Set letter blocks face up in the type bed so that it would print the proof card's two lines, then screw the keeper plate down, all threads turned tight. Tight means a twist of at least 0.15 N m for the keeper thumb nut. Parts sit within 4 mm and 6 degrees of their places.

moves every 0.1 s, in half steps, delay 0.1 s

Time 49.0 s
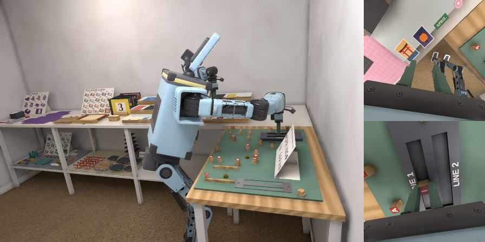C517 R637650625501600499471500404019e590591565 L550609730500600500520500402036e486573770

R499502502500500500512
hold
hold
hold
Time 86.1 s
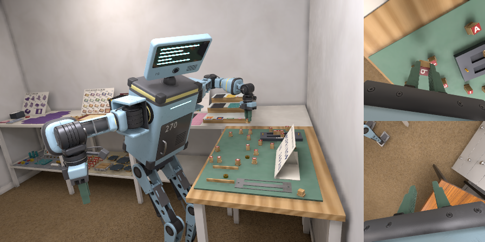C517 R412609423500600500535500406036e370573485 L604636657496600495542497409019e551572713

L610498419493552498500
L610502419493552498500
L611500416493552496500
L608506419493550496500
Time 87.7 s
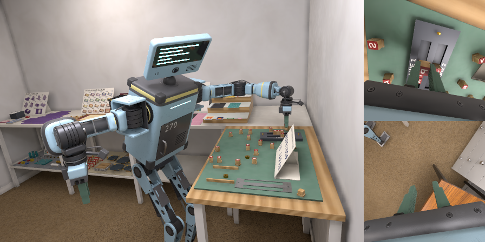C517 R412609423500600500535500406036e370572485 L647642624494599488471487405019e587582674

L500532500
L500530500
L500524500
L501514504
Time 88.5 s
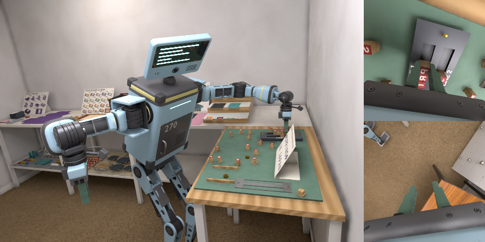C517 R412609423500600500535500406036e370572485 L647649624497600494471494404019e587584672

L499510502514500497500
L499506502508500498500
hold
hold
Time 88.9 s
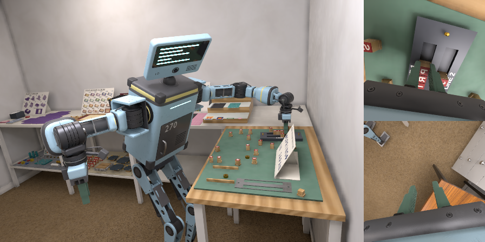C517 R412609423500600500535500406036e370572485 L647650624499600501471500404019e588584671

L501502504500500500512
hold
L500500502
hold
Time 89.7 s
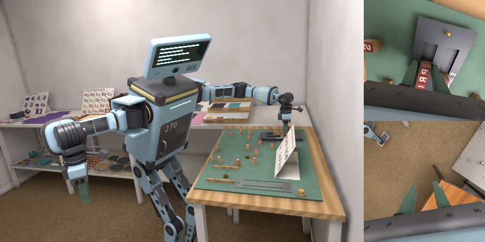C517 R412609423500600500535500406036e370572485 L647650624499600501471500404031e588584671

L499432494500492500505
L495434470494460500500
L493454448490426501500
L494476434486406501500
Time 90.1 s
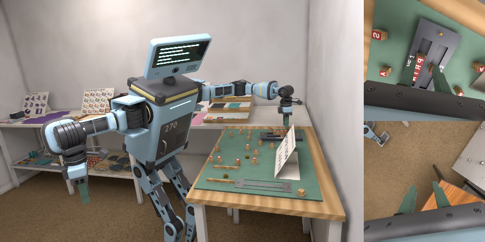C517 R412609423500600500535500406036e370572485 L646637618499600496501496400036e588581671

L492492426484400504500e508500482
L490500426483398506500e508498482
L492500428482398509500
L492498428481398513500
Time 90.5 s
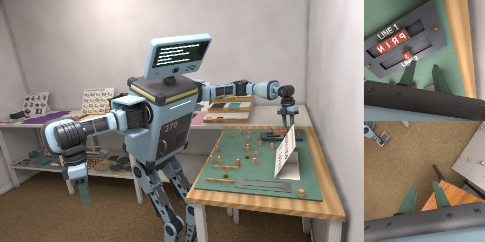C517 R412609423500600500535500406036e370572485 L644636602503599485570487429036e590581667

L492502428481398515500
L492508428480400517500
L491516430480404519500
L492518442482422517500
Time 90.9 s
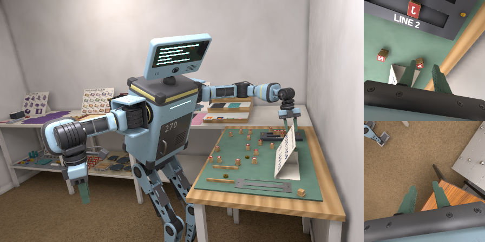C517 R412609423500600500535500406036e370572485 L642638586506596474600493498036e591584661

L496518460487444514500
L499512480492468508500
hold
hold
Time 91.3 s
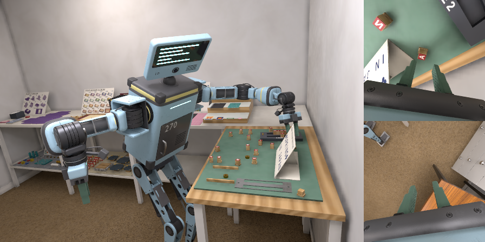C517 R412609423500600500535500406036e370572485 L641641581508595470597500526036e592585659

hold
L496526491500502500500e502502493
L492552484
L495558481502502500500
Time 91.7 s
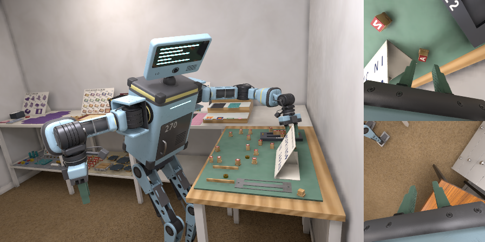C517 R412609423500600500535500406036e370573485 L640646579507595470597500525036e592587658

L500548484
L500528492
L500510498
hold
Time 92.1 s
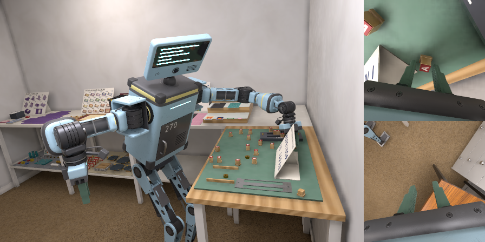C517 R412609423500600500535500406036e370573485 L640653577508595470597500524036e592589655

L500500500498500500464
hold
L500500502500500500500
hold
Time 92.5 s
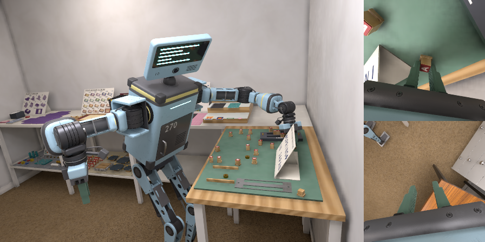C517 R412609423500600500535500406036e370573485 L640653577507595470597500524019e592590656

hold
hold
L500466500
L496430501500502500500
L480404509502508500500
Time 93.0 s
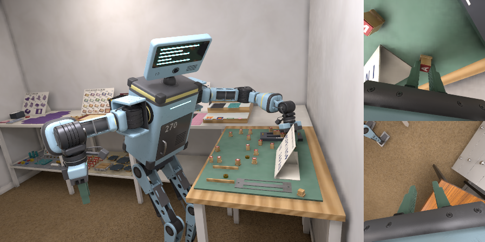C517 R412609423500600500535500406036e370573485 L641648577508595470597500524019e592587657

L455402518506518499500
L425416515509538496500
L400438505513560493500
L388470481516578492500
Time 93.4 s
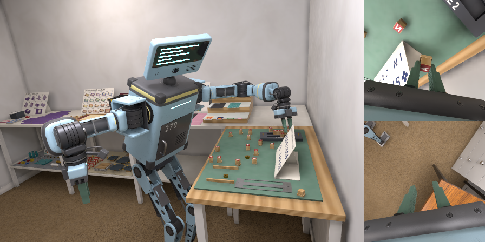C517 R412609423500600500535500406036e370573485 L628629579504596473600496503019e591580664

L386498458517588496500e511490462
L390514439516594498500
L398518431512596499500
L404520423509596502500
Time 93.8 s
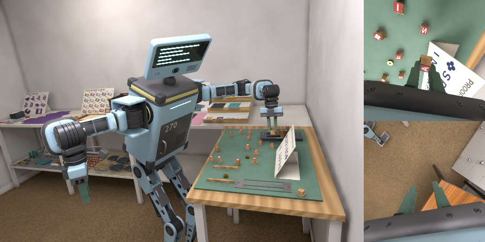C517 R412609423500600500535500406036e370573485 L604628570494599485580496440019e594580651

L411518417505594505500
L415518414502594508500
L416518412501592510500e490508385
L417518409497592513500
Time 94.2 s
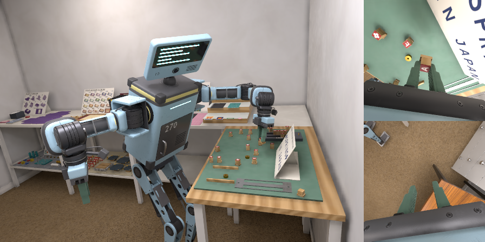C517 R412609423500600500535500406036e370573485 L585632552483598497519501402019e594582627

L421516406496592516500
L421518406492592518500
L424516412490586519500
L440516433490568517500
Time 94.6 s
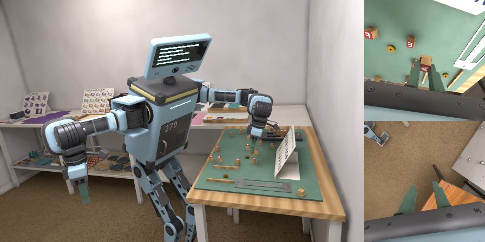C517 R412609423500600500535500406036e370572485 L567636531472595510452495412019e584586600

L457514453491548513500
L479508474496526507500
L493504489499510502500
L499502496
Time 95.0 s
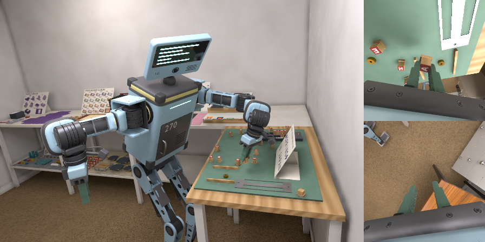C517 R412609423500600500535500406036e370572485 L559638522468593515429487431019e579587591

hold
hold
hold
L500500502500502500500 B501501502
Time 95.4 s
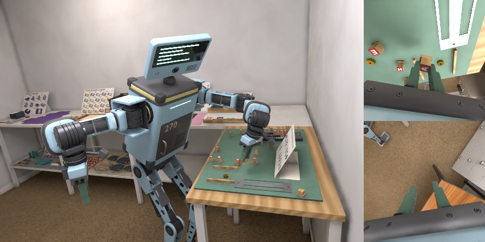C517 R412609423500600500535500406036e370572485 L559638522468593515429486431019e578588591

B503505507
B505510515
B508516523
B510521530
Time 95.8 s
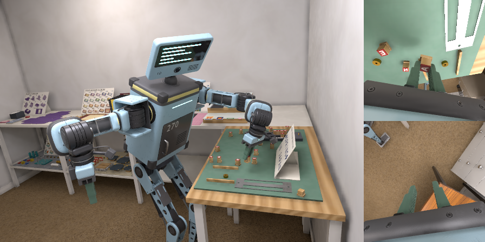C517 R423609423500600500539500408036e379572483 L566638528468594514431487429019e583587598

B513526536
B514529541
L502500500 B516532545
B517534549
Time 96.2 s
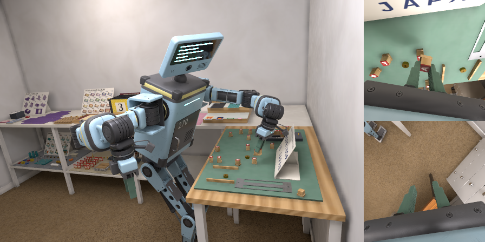C517 R458609426500600500550500413036e407572480 L587638548466594510440486421019e595588619

B517536551
B517537552
B517537552
B517536551
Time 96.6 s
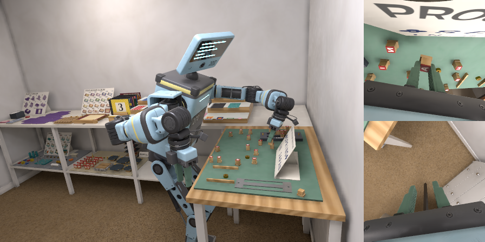C517 R501609436500600500563500422036e442572481 L609638576465593504453486413019e605587648

B516533548
B515531544
B514528539
B512524534
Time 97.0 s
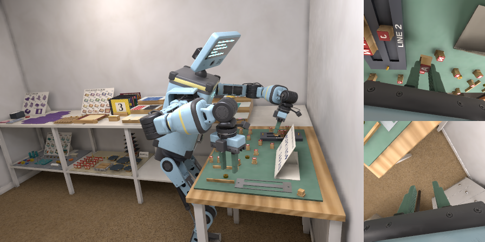C517 R537609450499600500573501432036e472572486 L625638604464593499466486407019e611587674

B509519528
B507513520
B505508512
B502503505
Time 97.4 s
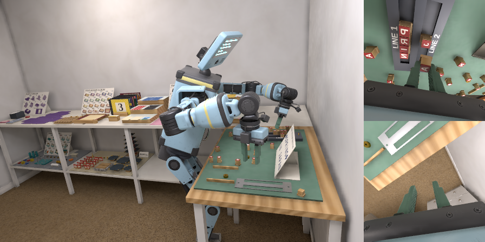C517 R553609458499600500577500437036e486572490 L631638618465593497472486405019e613587686

hold
hold
hold
hold
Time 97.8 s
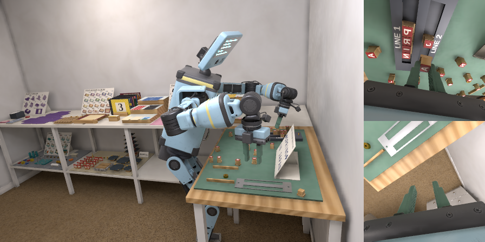C517 R553609458500600500577500437036e486572490 L630638617465594497472486405019e612587687

hold
L503514497
L505528495
L503536495
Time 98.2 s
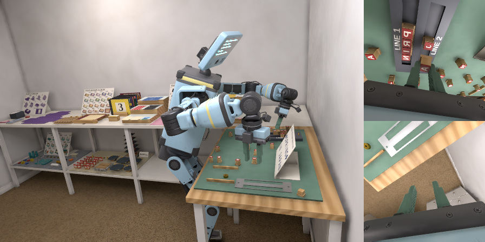C517 R554609458500600500578500437036e486572490 L631641617464593497472486405019e612589685

L501534498
L500530500500500498500
L500524500
L501514504
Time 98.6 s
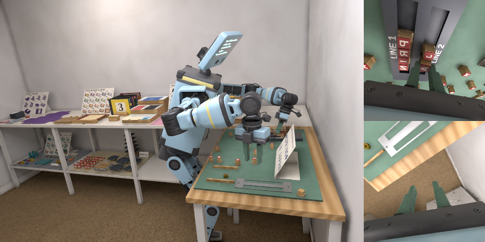C517 R554609458500600500578500437036e486572490 L631648617465594497472486405019e612592685

L503506505
L505506505510500498500
L507510502519500495500
L507512502521500493500
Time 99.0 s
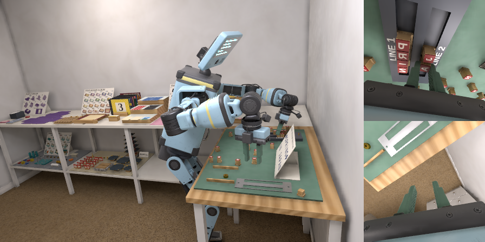C517 R553609458500600500577500437036e486572490 L631649616466594502472492404019e611592681

L507510502517500494500
hold
hold
hold
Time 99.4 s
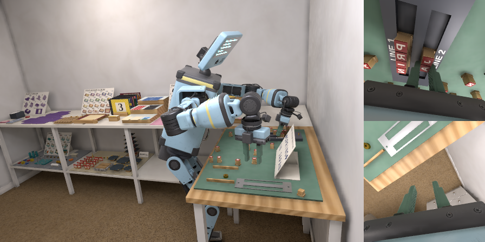C517 R553609458500600500578500437036e486572490 L632650616468594509471499404019e611591678

R531518509500504500500 L503504505502500500512
R564540515500506500500
R590556521500508500500
R603566524500510500500 L502492501
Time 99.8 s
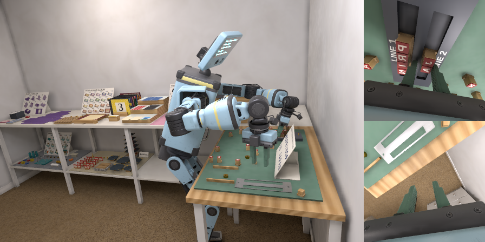C517 R566617461500600500575500434036e495573488 L632650617468594509471500404031e611591678

R607570525500512500500 L500458500
R605568525500510500500 L496426507500500498505
R599562525500510498500 L484422535499500494500
R588556523500510498500 L471436565498500492500
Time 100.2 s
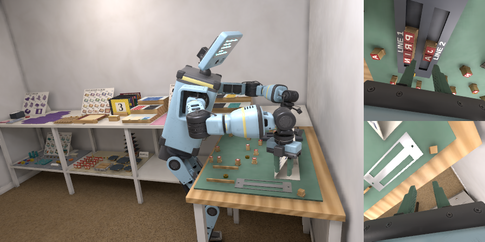C517 R588631466499600501569501428036e514578486 L631638620471595509471500404036e613585684

R577548520500508498500 L462444586498500490500
R566540514500506498500e560512510 L455450600495500489500
R546530509 L449456610495500487500
R522512505498502499500 L446456615497500486500
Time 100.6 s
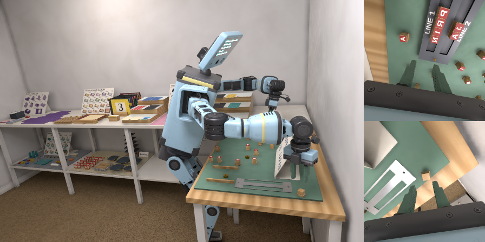C517 R603641469500600501566501425036e528581488 L622627641480598506471500404036e612581712

L445454617497500486500
R498498500500500500500 L445454619497500486500e445472627
L447454616497500486500e432472624
R500500500 L447454616497500486500e419476619
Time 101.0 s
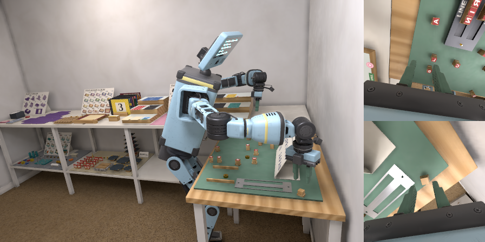C517 R603641469500600500566500425036e529581488 L610617666492600502471500404036e600575740

L453460607497500488500
L459468584498500490500
L473478556499500494500
L490490525
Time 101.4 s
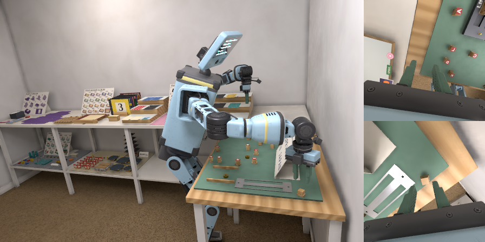C517 R603641469500600500566500425036e529581488 L601609685500600500472500404036e584572758

hold
hold
hold
R522486497500482500500 L498500500
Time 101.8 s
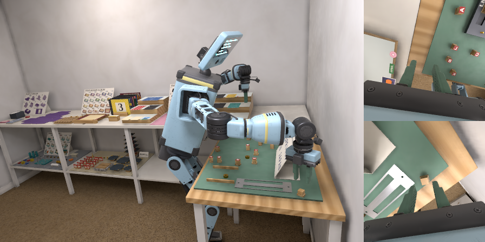C517 R603641469500600500566500425036e529581488 L601609685500600500472500404036e584572758

R549472492500464500500
R570464491500450500500
R576460489498444499500
R565464490498450499500
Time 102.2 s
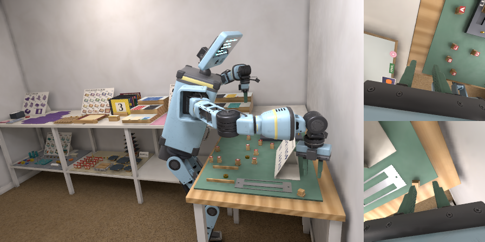C517 R617634467500600500587500452036e544580493 L601609685500600500472500404036e584572758

R547474490498464500500
R523486494500480500500
R508496498
hold
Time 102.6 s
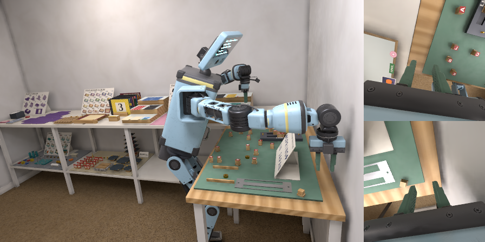C517 R623630466500600501595500468036e553578498 L601609685500600500472500404036e584572758

hold
R476514504498518500500
R448528507500536500500
R428536508500548500500
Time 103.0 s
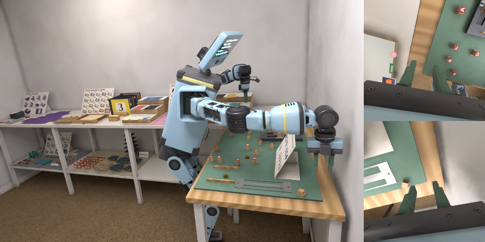C517 R618633467500600500590500456036e546580494 L601609686500600500472500404036e584572758

R420540510502554500500
R432536509502548500500
R451526508502536500500
R475514506500518502500
